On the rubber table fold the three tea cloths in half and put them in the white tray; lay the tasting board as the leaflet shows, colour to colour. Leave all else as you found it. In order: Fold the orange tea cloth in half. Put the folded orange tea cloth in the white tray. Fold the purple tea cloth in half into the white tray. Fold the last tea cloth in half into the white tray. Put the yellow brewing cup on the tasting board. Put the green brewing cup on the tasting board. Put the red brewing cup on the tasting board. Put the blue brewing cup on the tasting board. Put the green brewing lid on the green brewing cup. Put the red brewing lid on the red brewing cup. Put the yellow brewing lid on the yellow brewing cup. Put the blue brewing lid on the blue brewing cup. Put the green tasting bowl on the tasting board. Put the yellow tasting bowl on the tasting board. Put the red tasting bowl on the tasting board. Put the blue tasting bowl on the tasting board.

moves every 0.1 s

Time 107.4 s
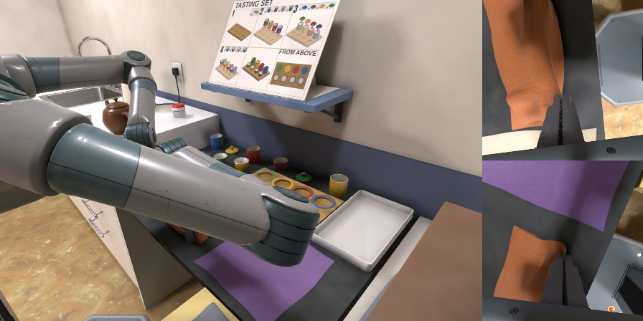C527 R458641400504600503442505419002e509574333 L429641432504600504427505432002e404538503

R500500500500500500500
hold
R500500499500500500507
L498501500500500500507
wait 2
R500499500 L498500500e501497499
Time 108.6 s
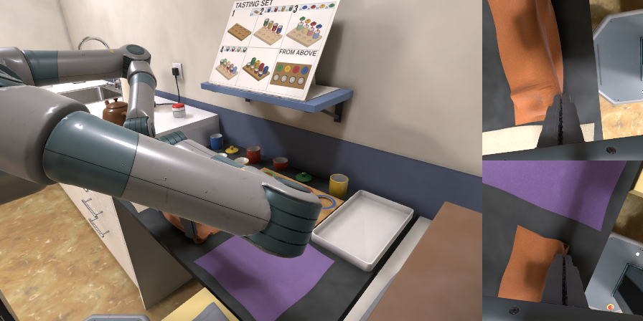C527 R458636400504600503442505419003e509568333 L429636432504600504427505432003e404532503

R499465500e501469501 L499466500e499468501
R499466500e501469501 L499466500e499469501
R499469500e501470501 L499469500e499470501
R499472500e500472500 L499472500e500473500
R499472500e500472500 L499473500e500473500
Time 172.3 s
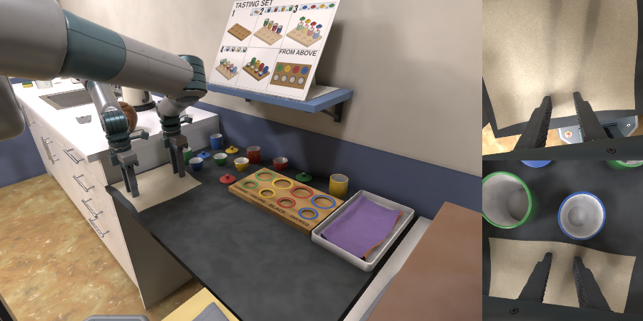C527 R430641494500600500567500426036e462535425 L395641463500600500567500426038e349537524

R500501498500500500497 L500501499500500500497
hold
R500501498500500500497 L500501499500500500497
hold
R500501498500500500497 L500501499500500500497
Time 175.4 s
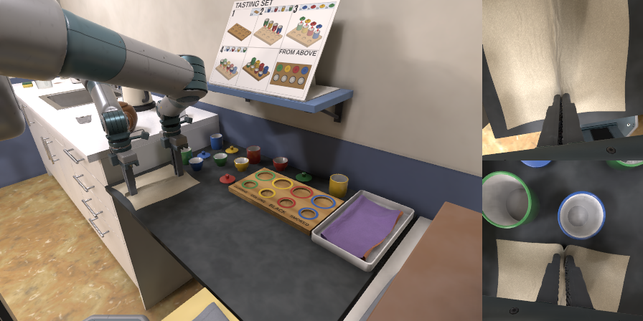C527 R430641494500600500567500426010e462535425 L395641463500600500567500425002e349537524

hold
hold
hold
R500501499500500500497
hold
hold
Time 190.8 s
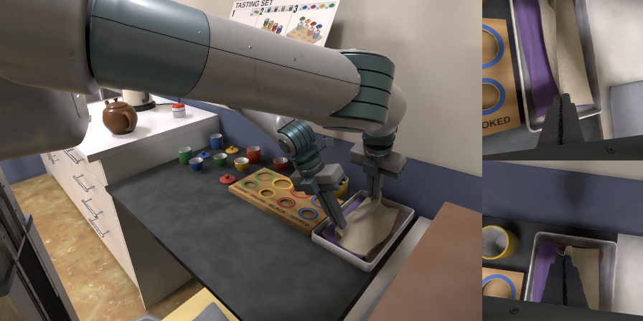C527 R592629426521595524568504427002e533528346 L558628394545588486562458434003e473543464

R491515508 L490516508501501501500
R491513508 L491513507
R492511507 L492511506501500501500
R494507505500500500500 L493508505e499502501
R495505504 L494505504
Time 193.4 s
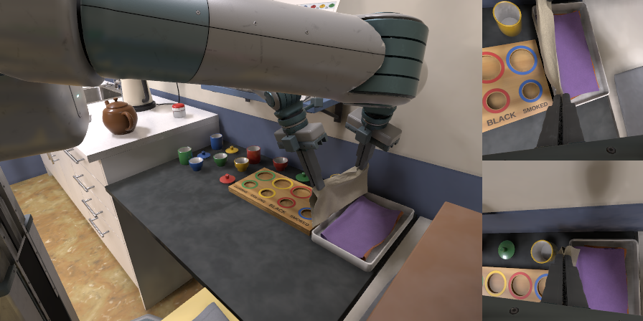C527 R583607435508593537558526423002e537518340 L545606407537592489556469423003e472525481

R492481507 L487485512
R494486505503503503500 L490489509501503502500
R496491503
L496496502
R498497500
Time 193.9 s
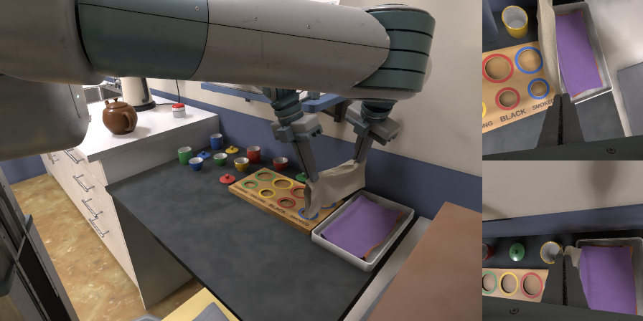C527 R582602437506592540554531422002e538516338 L542602410534593489554471421003e470522485

hold
L498499500
hold
hold
hold
hold
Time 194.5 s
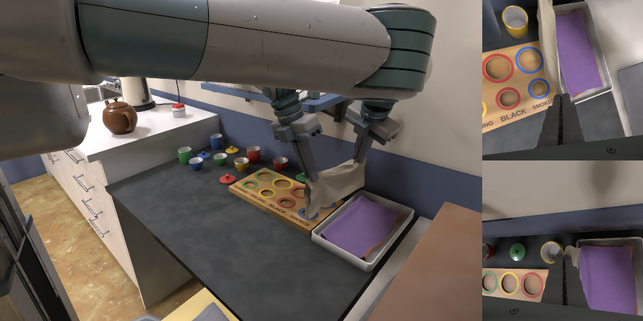C527 R581602437506591540554531422002e538515338 L542602410534593489554471421003e470522485

hold
hold
R499501500 L499501499
R499503500500500499500 L499503499500500499500
R499506500 L498507499
R499508500 L498510500500499499500
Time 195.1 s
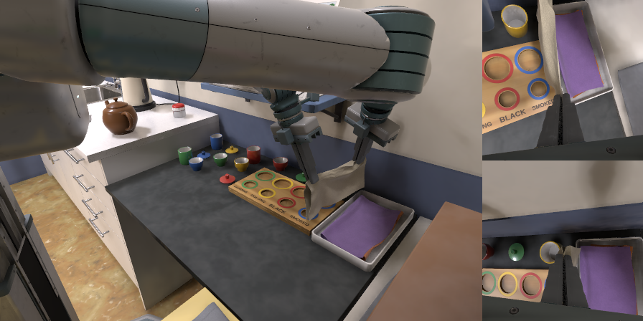C527 R581603437506592540554531422002e538516338 L542604410535593489554470421003e470523485

R499511500500499499500 L499513500
R499513500 L499514499500499499500
R499514500 L499514498500499499500
R499513500499499499500 L500514497500499498500
R499511500 L501511496499498498500
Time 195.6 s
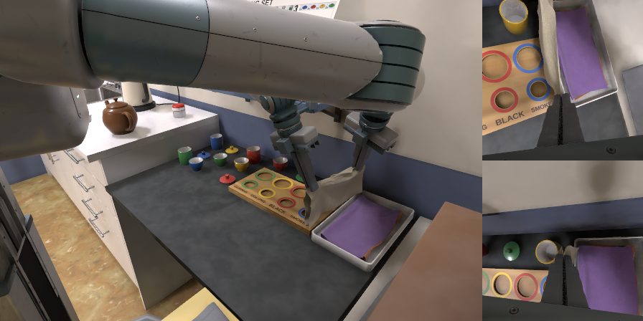C527 R581609437506592539555530422002e537520340 L542610410536593489554470422003e469527484

R500509499498499498500 L503508495499498498500
R503506496498498497500 L505505493498497499500e503505492
R506505494498497497500 L507504490498497499500e505504489
R509503491498497496500 L510503487498497498500
R510503489497497496500 L512502484498497498500
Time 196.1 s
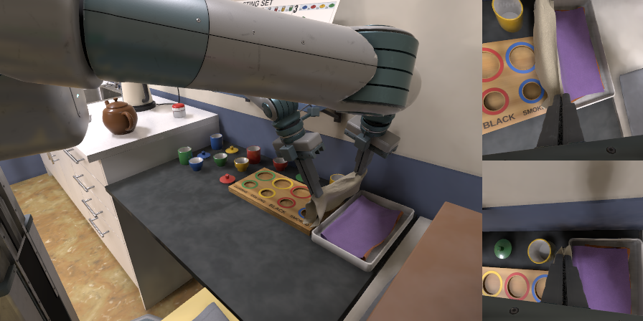C527 R584612435508593537559525423002e536521341 L546612407538592489557467425003e470530481

R511503487497497496500 L513502483498497498500
R512502487497497496500 L513501483498497499500
R511503487497497496500 L513502484498497499500
R511503487497497496500 L512502484498497498500
R511504487497497496500 L511502485498497498500
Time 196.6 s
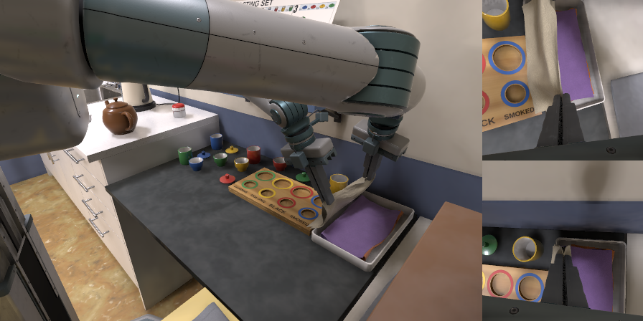C527 R589614430511594533563519425002e536521341 L551614400541591488559464428003e473532474

R511504487498497496500 L511502485498497498500
R510505488498497496500 L511502485e507503483
R510505488498497496500 L511503485498497499500
R509506489498498496500 L510504486
R509507489 L510504487498498499500
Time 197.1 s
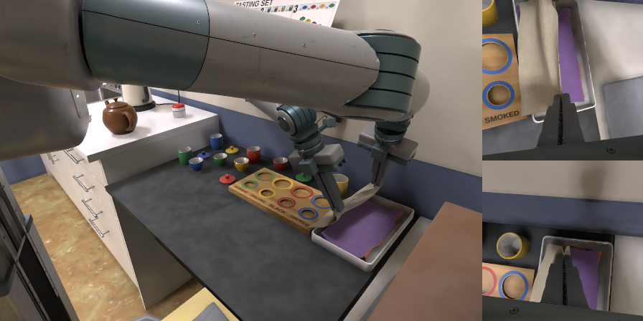C527 R593616426514594531567514427002e536522340 L556615395542590488561462431003e475534468

R509508490499499497500 L510505487498498498500
R509508490499499497500 L509506487
R508508490 L509507487498499498500
R508509491500499497500 L509508487
R508509491 L508509488498499498500
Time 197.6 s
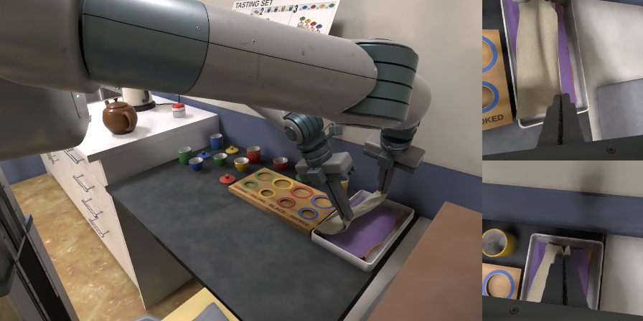C527 R597620422516594530568511428002e536524339 L560619390544589487562460433003e477538462

R507510491500500497500 L508510488
R507510491 L507510489
R506511492 L507510490499499499500
R506511493500500498500 L507511489
R506511493 L507512490498500499500e502506483
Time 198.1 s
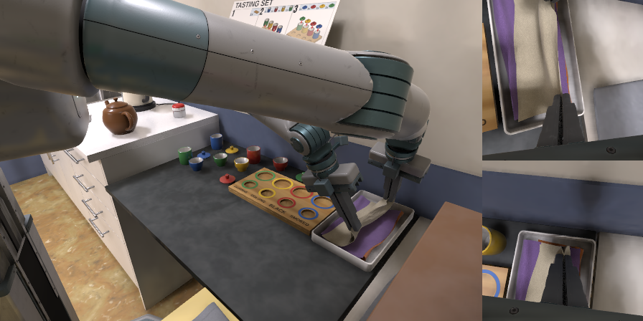C527 R600625418518594529568510428002e535528339 L564623386546588487562458434003e477541455

R506511493500500498500 L506513490
R506511493500500498500 L506512491
R505511494500500497500 L505512492499500499500
R504510495 L505511492
R503509496 L504511492499500499500
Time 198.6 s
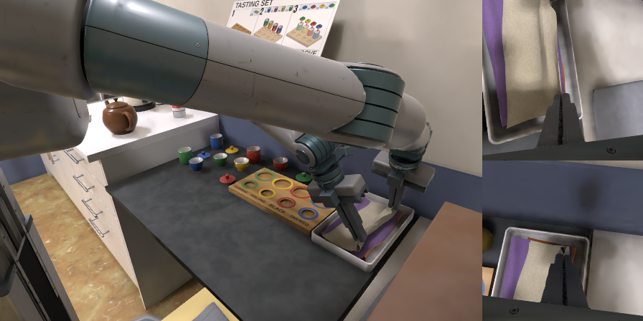C527 R603630415520594529569508428002e533531340 L568630383546587485562456434003e478544449

R503508496501501498500 L503510493499500499500
R503507496 L503508494
R502506497 L502506495499500499500
R502504497 L502505495
R501503498500500499500 L501504496
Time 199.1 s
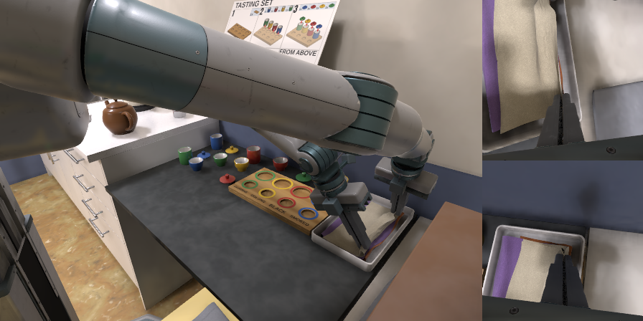C527 R605633413521593529568507427002e532534341 L570633381547587485561455435003e477546445

R501502498 L500503496
R500501499
L499500497
hold
hold
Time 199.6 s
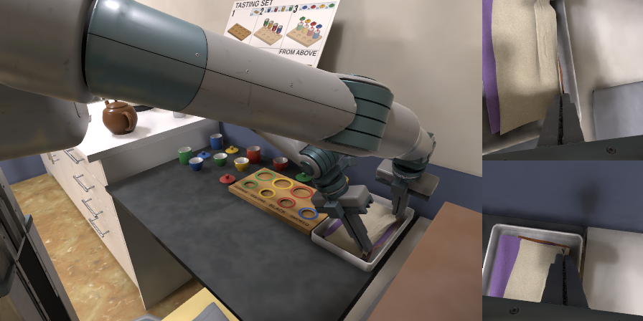C527 R605634412521593529569507428002e532535342 L570634380548587485561455435003e477547443

hold
hold
R498498501500500499514 L497498500499500500513
hold
L498498501
L499498501500500500500
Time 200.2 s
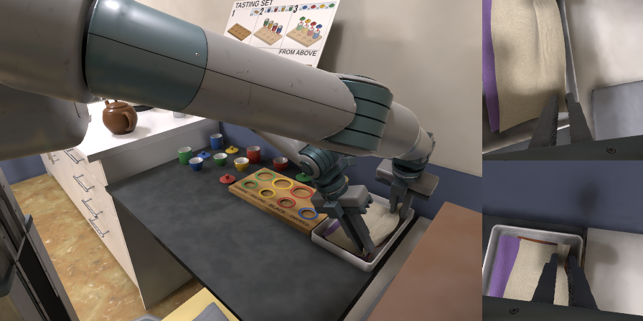C527 R606634413522593529569507428016e531535343 L570634380548587484561454435016e477547443

R497497499 L499496500
R497494499 L500493499
R498490498 L501490499499500499500
R500486497 L502487498498500498500
R501484496 L502485498498500498500
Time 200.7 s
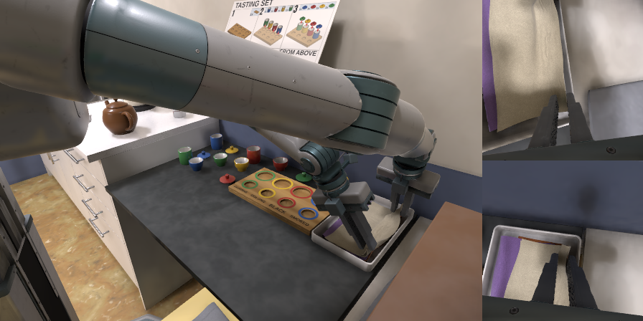C527 R606632412522593529569506428016e532534341 L571632379548586484561454436016e477546444

R501483497 L501484497498500498500
R499483498 L500484498498500498500e503493506
R497484499 L499484500
R496484500 L498484502
R495483502 L496484503499500499500
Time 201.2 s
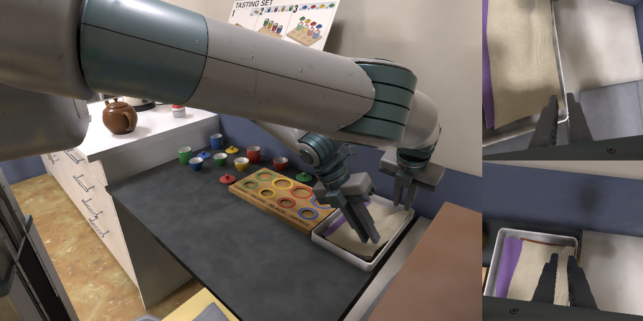C527 R606626412522593529569507427016e535529337 L571626379550585482560451437016e478544447

R495484503 L495485504
R495488503 L495488503
R496491502 L496492503
hold
hold
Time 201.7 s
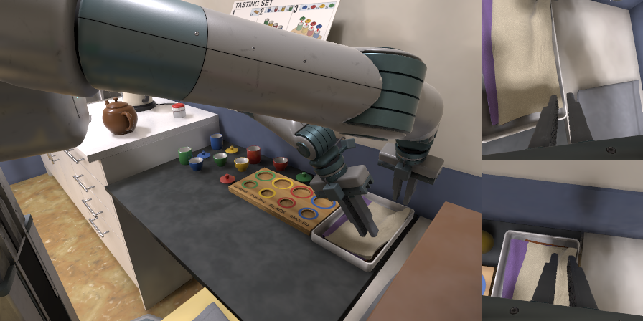C527 R605622413522593529569506428016e536526335 L570622380551584481559450437016e478542451

hold
hold
hold
R497498501 L498498501
R496498502 L497498502
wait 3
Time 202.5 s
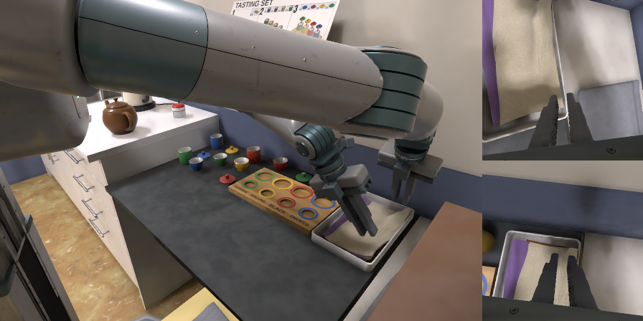C527 R605622413522593529569507427016e536526335 L570622380551584481559450437016e478542451

hold
R498497500 L498498501
R498492500e498496505 L498493501e500494499
R498484500e499488505 L498484501e500485499
R498474500e499480503 L499475500e501477499
R497469500e499476503 L498470500e501475500
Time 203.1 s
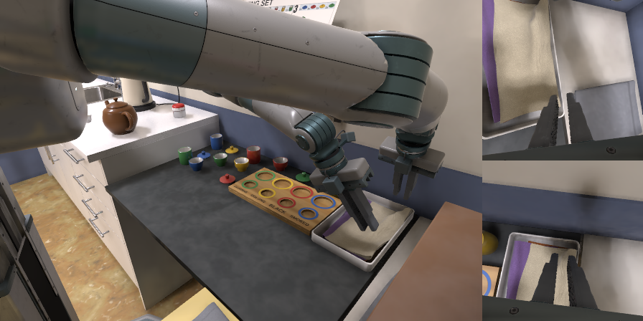C527 R605618413522593529569506428016e536522335 L570618380551584481559450437016e478539452

R497470500e499477503 L498471500e500475499
R498472500e498478505 L499473501e500476499
R498475500e498480506 L499475501e500477498
R498475501e498479505 L499475501e500476498
R498476501e498480506 L498476500e500477498
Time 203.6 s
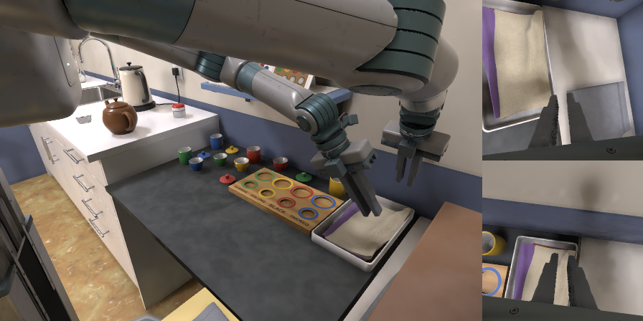C527 R605607413522593529569507428016e537512334 L570607380551584481559450437016e478529452

R498477501e497482506 L498478500e499479497
R498484500e496487508 L498484500e499483496
Re496494508 Le498490495
hold
hold
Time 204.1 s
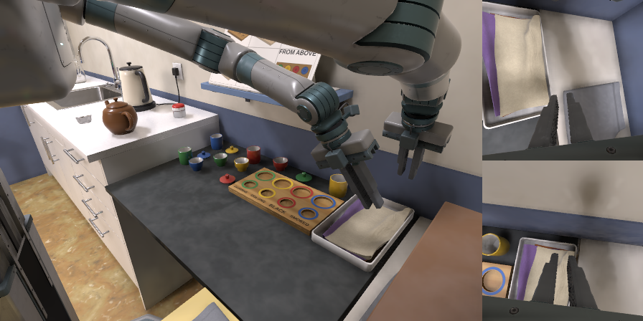C527 R605602413522593529569507428016e536506335 L570602380551584481559450437016e478522451

hold
R498497500
hold
hold
L498499500500501499500
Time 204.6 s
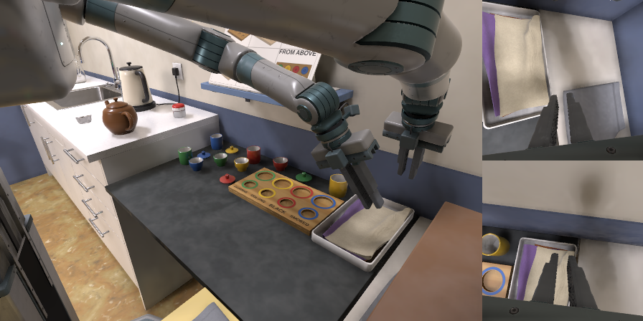C527 R605602413522593529569507428016e536506335 L570602380551584481559450437016e478522451

L497499498500503498500e497506500
L495500495501505497500e495512498
L494500492501507496500e491519498
L494500491502508495500e487526497
L494500491503509493500e483532497
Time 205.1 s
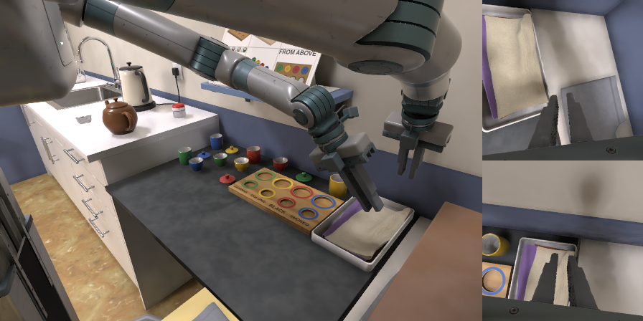C527 R605602413522593529569507428016e536506335 L569603377553582478552449431016e475527452

L494499494504510491500e478538497
L495499499506510489500e473542497
L496498507508510488500e468545496
L497499517510508487500e464547495
L497500528512506487500e460548495
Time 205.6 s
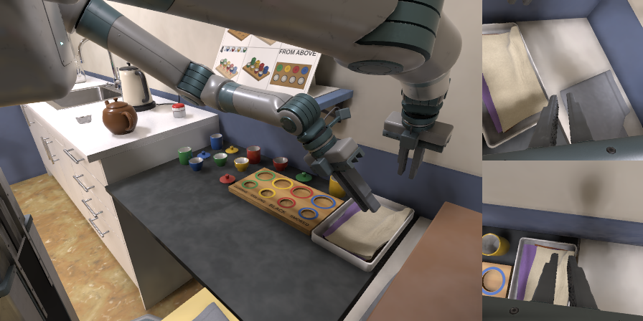C527 R605602413522593529569507428016e536506335 L567602379561576478534450420016e464544451

L497503541514504487500e456548495
L495506552516501488500e454546494
L492509563519499490500e452543493
L487512572520497492500e451540492
L482515578521495494500e451536492
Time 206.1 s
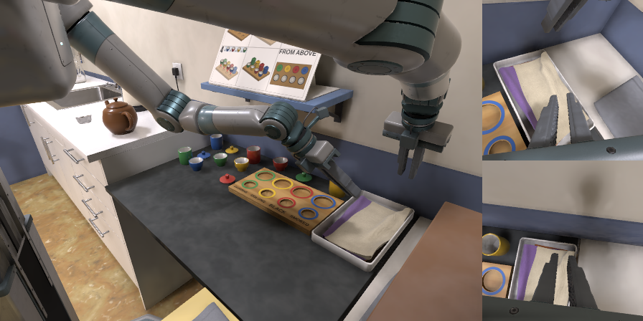C527 R605602413522593529569507428016e536506335 L565606401571570494526466410016e446562449

L477517580521494497500e452532491
L473518579521494499500e456528492
L470517574520494501500e460523492
L470515565518494502500e466518493
L473512554515495503500e473514493
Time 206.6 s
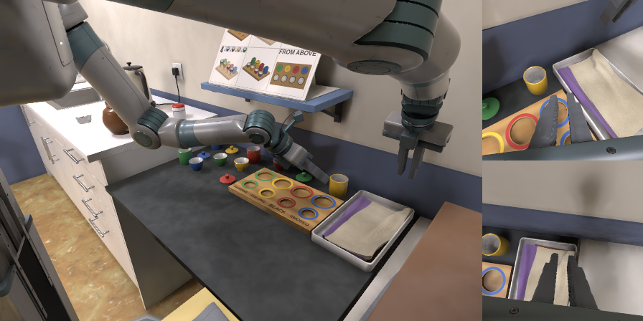C527 R605602413522593529569507428016e536506335 L554613431570569518533491406016e427574446

L478509542511496502500e480510495
L485506528508497502500e488506496
L491503515
hold
hold
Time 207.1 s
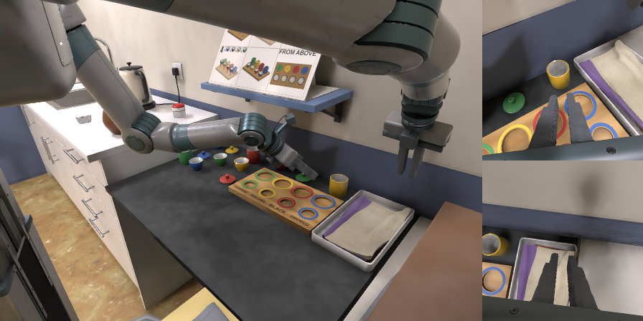C527 R605602413522593529569507428016e536506336 L549615440568568526536500407016e421577445

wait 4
L499499500
hold
hold
R496509504500500499484
R495520509499500499500
R493533513498500499500
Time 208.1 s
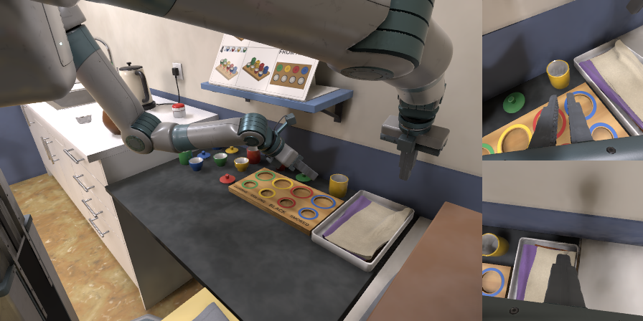C527 R604606414522593529569506428000e535508337 L549615439568568526536500407016e421577445

R493540515497500499500
R493540513497501498500
R494535509
R496529507498500498500
R495524503e464525555
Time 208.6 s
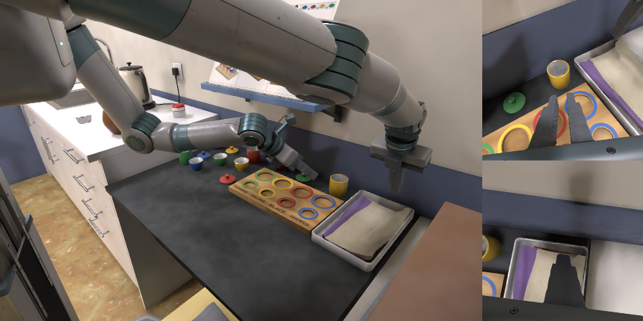C527 R603621419524594526569503427000e526520354 L549615440568568526536500407016e421577445

R493516501499500499500e471518543
hold
hold
R496498498
hold
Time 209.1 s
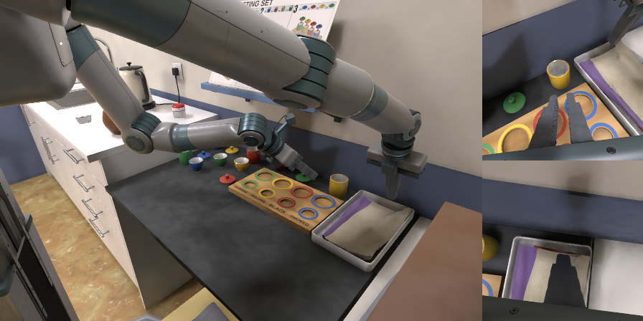C527 R603625420524594525568502427000e519524365 L549615440568568526536500407016e421577445

hold
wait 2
R501496499501500496500e512498477
R499497499503500494500
R496500497507500491500
R493504497509500490500
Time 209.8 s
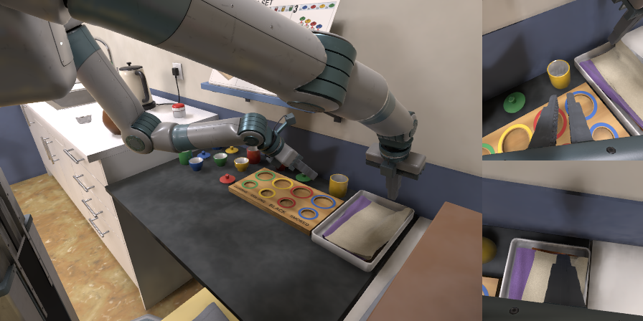C527 R604625420528592526568500427000e525523354 L549615440568568526536500407016e421577445

R492509497510500489500
R492513500510500489500
R493518500509499491500
R493522500507499494500
R495522498
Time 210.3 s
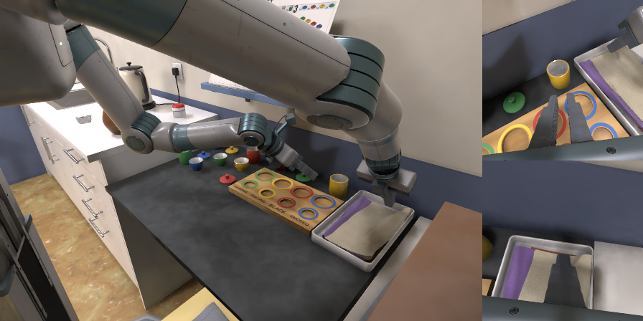C527 R602631419541583538568499427000e527525342 L549615440568568526536500407016e421577445

R495518498503500497500
R496511498
hold
hold
hold
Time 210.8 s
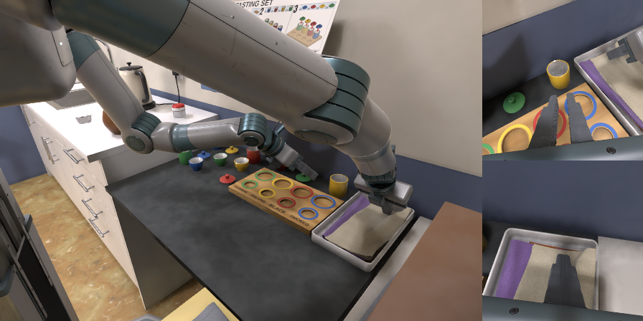C527 R602637419543581540568500427000e524530343 L549615440568568526536500407016e421577445

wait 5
R496498500
R495499501
R494499503
R493498503
R493498504
